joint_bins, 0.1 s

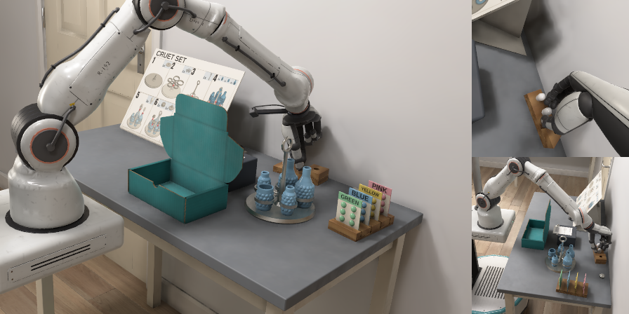R joints 20 34 89 43 39 -112, 765 -147 847, 20 -17 -96, 78 62 6, 27, tips 21 42 177, 33 90 178, 9 92 178, -14 57 94, -30 56 85. Torso joints 426. Base. Camera -476 -986 1388, 71 62 -35, 68 -73 8

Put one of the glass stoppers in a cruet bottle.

128 128 128 128 128 128 34 128 130 128 128 125 128 128 125 128 128 128 128 128 128 128 128 128 128 128
